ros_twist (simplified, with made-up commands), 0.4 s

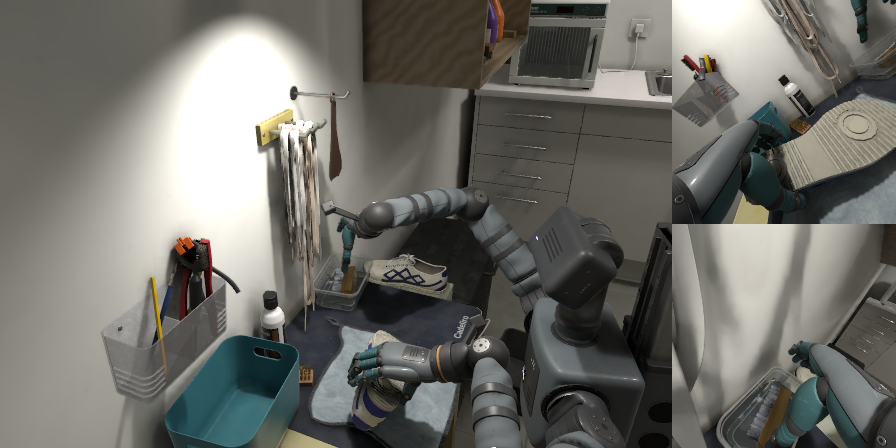R 531 -251 130, 38 -11 -92, 16 -97 18, 96, tips 5 -19 119, 21 118 117, 4 115 124, -14 114 119, -28 101 104. L 393 115 74, 43 -8 -90, -89 16 -43, 79, tips 15 1 124, 21 -93 125, 4 -93 126, -13 -94 122, -28 -93 108. Camera 317 808 766, 18 -87 -46, -98 -19 -3

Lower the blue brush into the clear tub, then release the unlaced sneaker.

right_twist: {linear: {x: 0.000, y: 0.000, z: 0.001}, angular: {x: 0.00, y: 0.00, z: 0.00}}
right_gripper: {position: 0.096}
right_thumb: {thumb_x: 0.000, thumb_y: 0.000, thumb_z: 0.000}
right_index: {index_x: 0.000, index_y: 0.000, index_z: 0.000}
right_middle: {middle_x: 0.000, middle_y: 0.000, middle_z: 0.000}
right_ring: {ring_x: 0.000, ring_y: 0.000, ring_z: 0.000}
right_little: {little_x: 0.000, little_y: 0.000, little_z: 0.000}
left_twist: {linear: {x: 0.000, y: 0.001, z: 0.001}, angular: {x: 0.00, y: 0.00, z: 0.00}}
left_gripper: {position: 0.096}
left_thumb: {thumb_x: 0.000, thumb_y: 0.006, thumb_z: 0.000}
left_index: {index_x: 0.000, index_y: -0.007, index_z: 0.000}
left_middle: {middle_x: 0.000, middle_y: -0.009, middle_z: 0.000}
left_ring: {ring_x: 0.000, ring_y: -0.010, ring_z: 0.001}
left_little: {little_x: 0.000, little_y: -0.006, little_z: -0.003}
